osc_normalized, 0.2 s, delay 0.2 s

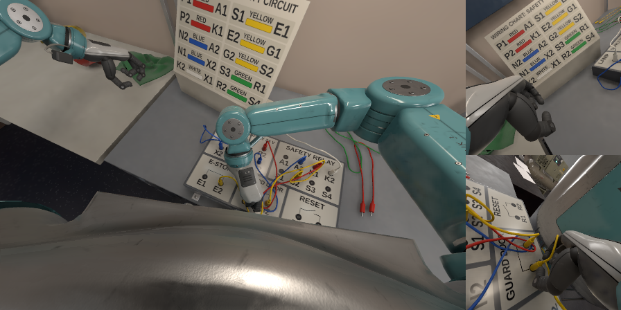R 225 -22 905, -2 -1 -100, -92 -40 3, 9, tips 16 30 108, 18 63 108, 7 45 67. L 500 375 1007, -8 -15 -99, -86 50 0, 9, tips 18 -30 106, 18 -65 108, 6 -43 74. Base. Camera 126 9 1353, 44 6 -90, 14 -99 0

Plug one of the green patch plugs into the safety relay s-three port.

[0.021, -0.015, 0.130, 0.000, -0.003, -0.102, 0.31, 0.003, 0.000, -0.006, 0.000, 0.000, 0.000, 0.000, 0.000, 0.000, 0.000, 0.000, 0.000, 0.000, 0.000, 0.000, 0.80, 0.000, 0.000, 0.000, 0.000, 0.000, 0.000, 0.000, 0.000, 0.000, 0.000, 0.000, 0.000]
